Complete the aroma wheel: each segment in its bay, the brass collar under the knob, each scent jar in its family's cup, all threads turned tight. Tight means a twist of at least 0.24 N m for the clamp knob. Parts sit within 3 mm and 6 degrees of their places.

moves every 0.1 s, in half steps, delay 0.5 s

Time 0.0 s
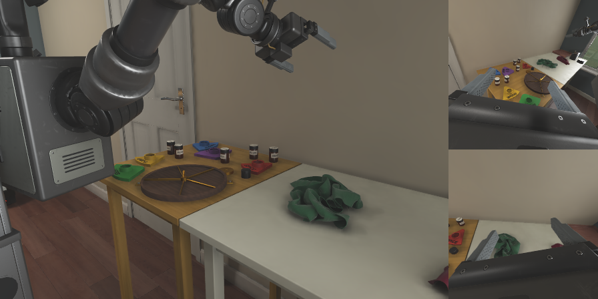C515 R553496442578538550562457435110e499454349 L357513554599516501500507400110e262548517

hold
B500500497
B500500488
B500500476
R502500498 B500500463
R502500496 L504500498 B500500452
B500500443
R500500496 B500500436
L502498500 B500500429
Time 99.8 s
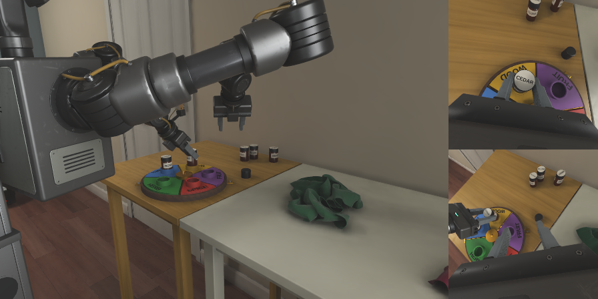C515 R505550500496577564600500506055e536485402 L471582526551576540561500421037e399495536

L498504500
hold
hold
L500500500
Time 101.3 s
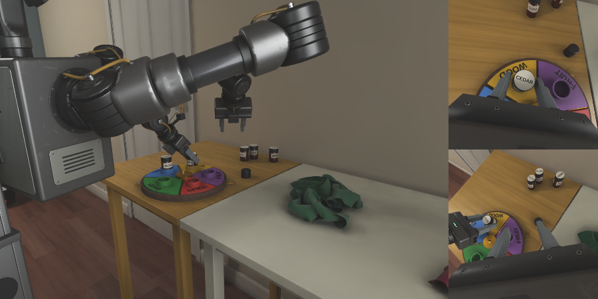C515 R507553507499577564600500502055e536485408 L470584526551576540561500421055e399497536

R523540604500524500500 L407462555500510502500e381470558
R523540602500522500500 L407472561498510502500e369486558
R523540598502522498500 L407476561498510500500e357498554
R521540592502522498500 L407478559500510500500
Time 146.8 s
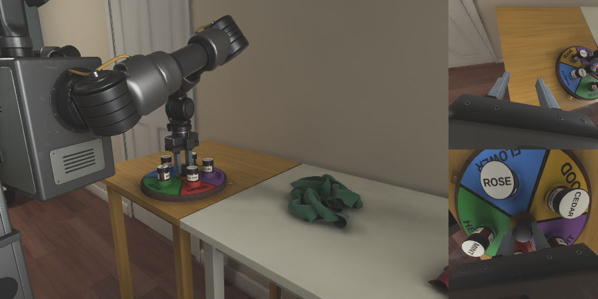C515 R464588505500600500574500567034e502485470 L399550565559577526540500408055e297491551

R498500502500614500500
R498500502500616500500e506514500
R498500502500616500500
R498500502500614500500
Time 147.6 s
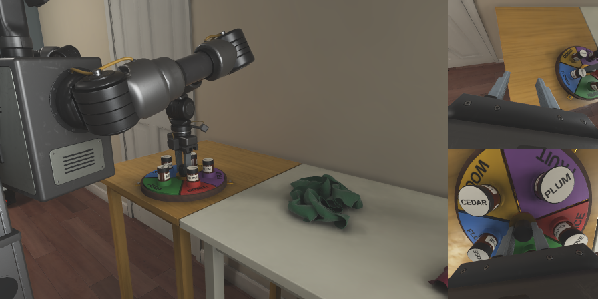C515 R464588505500600500562500421034e506492470 L399550565559577526540500408055e297491551

R500500500500616500500
R500500500500616500500
R500500500500616500500e500498500
R500500500500614500500e494486502
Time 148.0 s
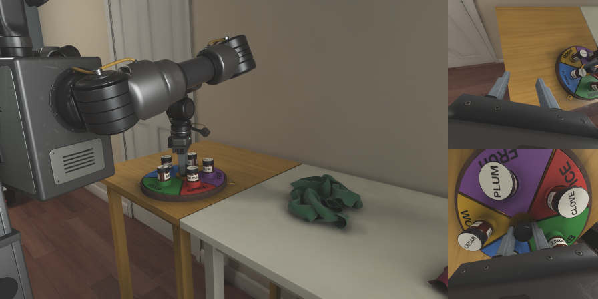C515 R464588505500600500486500401034e507495469 L399550565559577526540500408055e297491551

R500500500500606500500
R500500500500570500500
hold
hold
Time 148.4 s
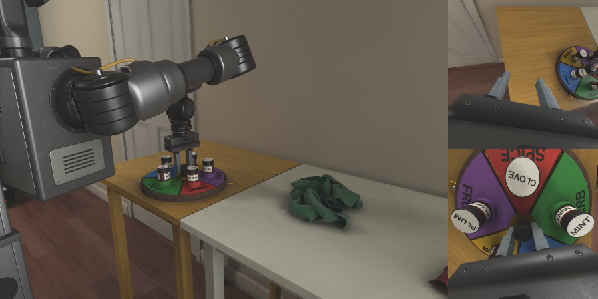C515 R464589505500600500418500443034e508496469 L399550565559577526540500408055e297491551

hold
R500500500500500500510
R500500500500500500509
hold
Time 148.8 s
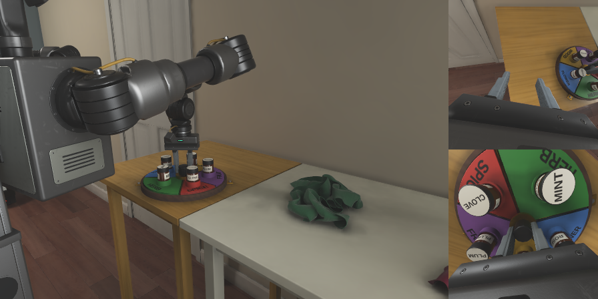C515 R464589505500600500400500510034e507495470 L399550565559577526540500408055e297490551

hold
hold
hold
R500500498500476500500
R500500500500432500500e492486502
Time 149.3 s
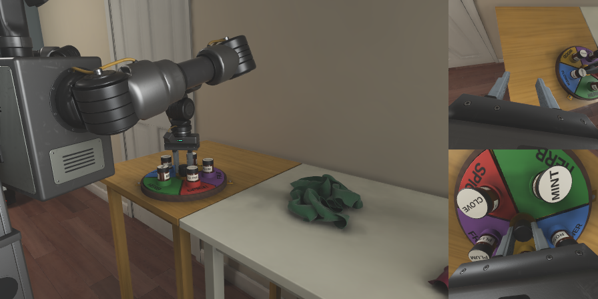C515 R464589505500600500401500512034e507495470 L399550565559577526540500408055e297490551

R500498500500398500500
R498498500500386500500
R498500498500384500500e494482500
R500500500500384500500
R500498500500384498500
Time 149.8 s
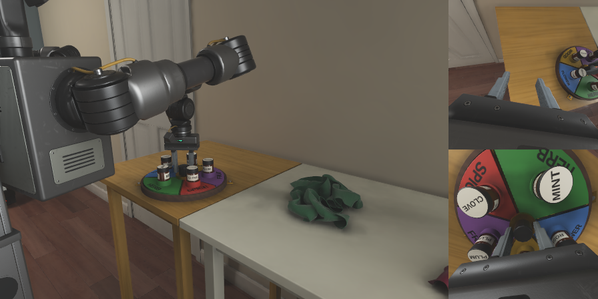C515 R464589505500600500400500506043e507495470 L399550565559577526540500408055e297490551

R498500500500384500500e490482502
R500500500500386500500
R500500500500386500500
R500500498500386500500e490482502
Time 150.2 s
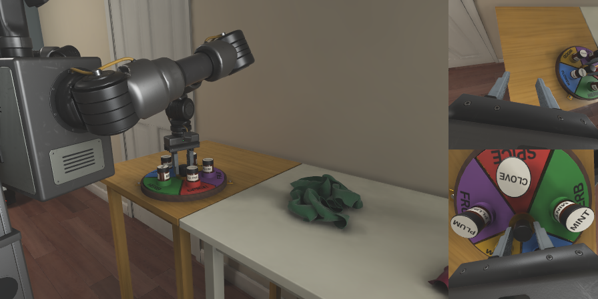C515 R464589505500600500424500435043e506492470 L399550565559577526540500408055e297491551

R500500498500386500500
R500498500500384500500
R500500500500384500500e488482502
R500498500500386500500
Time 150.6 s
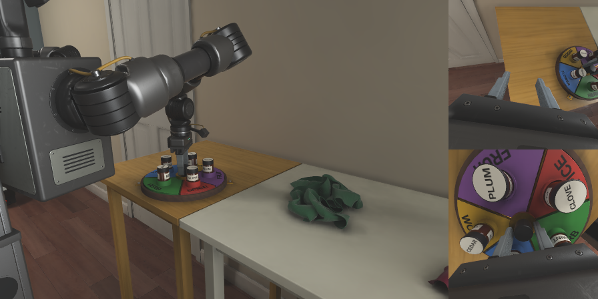C515 R464589505500600500496500400043e504488470 L399550565559577526540500408055e297491551

R500500498500386500500
R500500498500384500500e486482502
R500500500500382500500
R500498500500386500500
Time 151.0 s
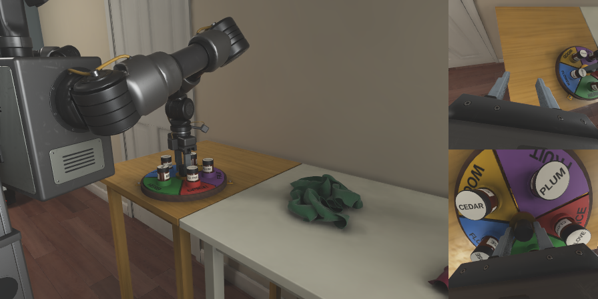C515 R464589505500600500571500429043e502485470 L399550565559577526540500408055e297490551

R500500500500386500500e504502498
R502500500500384500500
R502500500500386500500
R502498500500384500500e502498498
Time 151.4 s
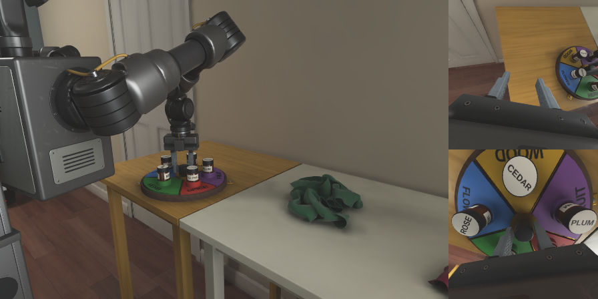C515 R464589505500600500600500504043e499481471 L399550565559577526540500408055e297491551

R500500500500384500500
R500500500500386500500
R500500500500384500500e502504500
R500500498500382500500
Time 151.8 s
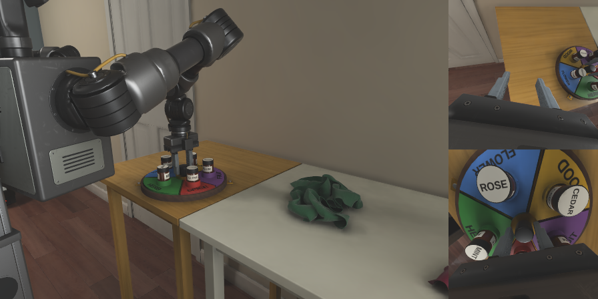C515 R464589505500600500566500575043e498480471 L399550565559577526540500408055e297491551

R502500498500384500500
R502498500500410500500
R500500500500452498500
hold
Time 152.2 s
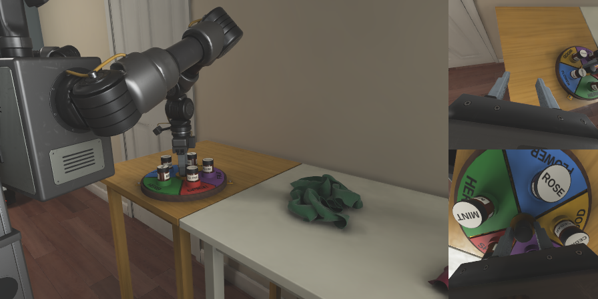C515 R464589505500600500490500600043e498479471 L399550565559577526540500408055e297491551

hold
R500500500498502500485
hold
R500500500500500500500
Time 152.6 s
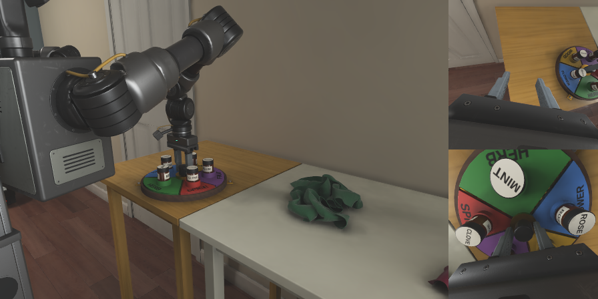C515 R464588505500600501423500564043e498478471 L399550565559577526540500408055e297491551

hold
hold
hold
hold
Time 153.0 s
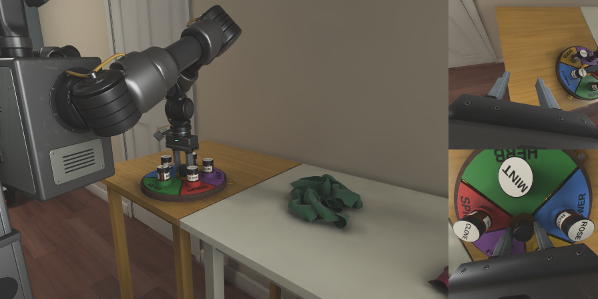C515 R464589505501600500420500560043e497478471 L399550565559577526540500408055e297491551

hold
R500500500502546500500
R500500500502592500500
R500500500502614500500
R498500500502614500500
R498500500502616500500e512516498
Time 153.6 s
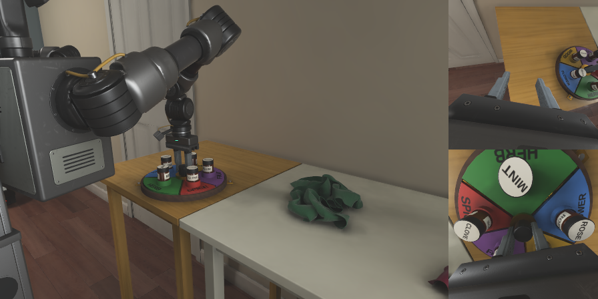C515 R464589505501600500420501560034e497478471 L399550565559577526540500408055e297491551

R498500500502616500500
R498500500502614500500
R498500500502616498500
R498500500502616498500e508514500
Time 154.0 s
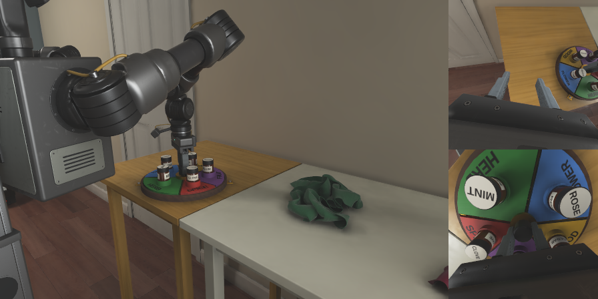C515 R464589505501600499469501595034e499481471 L399550565559577526540500408055e297491551

R498500500502616498500
R498500500502614498500
R498500500502616498500
R498500500502616496500e502512502
